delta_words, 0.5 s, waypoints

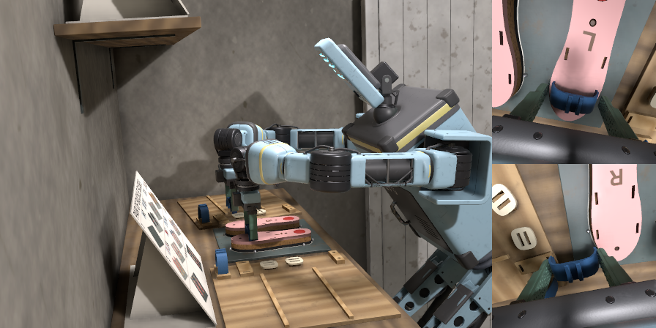R -74 473 1755, -1 100 0, 23 0 -97, 69. L -17 498 1551, 0 100 0, 16 0 -99, 80. Base. Camera 559, -1 19 98, 100 6 0

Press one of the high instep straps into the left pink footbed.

R right 9 near 19 cw 1 close 9 L left 15 up 56 near 36 close 12 B500500500
